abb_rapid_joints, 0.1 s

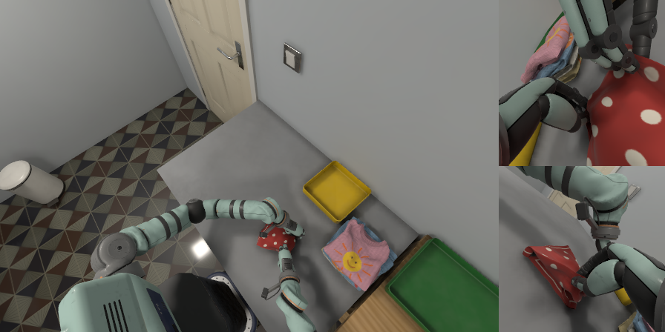R joints 57 55 -59 119 52 -44 50, 487 -38 57, 15 32 -93, 64 69 34, 0, tips 14 38 102, 14 49 105, 4 45 104. L joints 59 20 -36 80 74 -77 10, 578 -15 13, 3 -5 -100, -52 85 -6, 0, tips 15 -36 102, 21 -47 105, 3 -43 103. Torso joints 193. Base. Camera 394 -127 983, 22 43 -88, 78 -61 -11
T_ROB_R: MoveAbsJ [57.4,54.8,-58.7,118.8,51.8,-43.7,49.9], vmax, fine, tool0;
T_ROB_R: g_MoveTo 0.0;
T_ROB_R: Set_thumb [14.2,37.6,102.3];
T_ROB_R: Set_index [13.7,49.2,104.8];
T_ROB_R: Set_middle [4.0,45.4,103.8];
T_ROB_L: MoveAbsJ [58.5,20.2,-35.6,80.0,74.0,-77.2,9.9], vmax, fine, tool0;
T_ROB_L: g_MoveTo 0.0;
T_ROB_L: Set_thumb [14.5,-36.4,102.1];
T_ROB_L: Set_index [21.3,-46.5,105.0];
T_ROB_L: Set_middle [3.3,-42.7,103.1];
Set_torso [193.3];
Set_base [0.0,0.0,0.0];

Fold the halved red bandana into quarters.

T_ROB_R: Set_thumb [16.1,56.9,92.0];
T_ROB_R: Set_index [17.0,31.3,96.8];
T_ROB_R: Set_middle [4.2,38.9,100.5];
T_ROB_L: MoveAbsJ [58.7,20.5,-35.5,80.4,74.2,-77.7,10.5], vmax, fine, tool0;
T_ROB_L: Set_thumb [15.9,-56.7,91.3];
T_ROB_L: Set_index [16.1,-29.8,97.0];
T_ROB_L: Set_middle [3.7,-38.4,101.0];
